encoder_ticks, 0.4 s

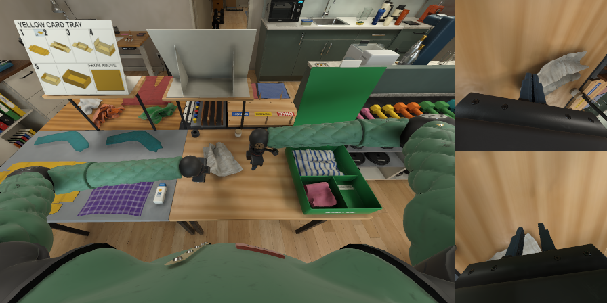R joints 73 45 -103 122 65 -75 -13, 570 -133 83, 0 0 -100, -100 -8 0, 29. L joints 47 50 -85 133 27 -76 -9, 537 114 71, 41 -15 -90, 91 -4 42, 2. Torso joints 831. Base. Head 0 52. Camera 138 0 763, 61 0 -79, 0 -100 0
2879,2566,872,3439,2789,1190,1899,29,2584,2620,1077,3556,2356,1189,1951,2,831,0,0,2048,2049,2639

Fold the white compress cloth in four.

2869,2494,853,3388,2761,1215,1765,29,2583,2620,1077,3556,2355,1189,1952,3,831,0,0,2048,2048,2638
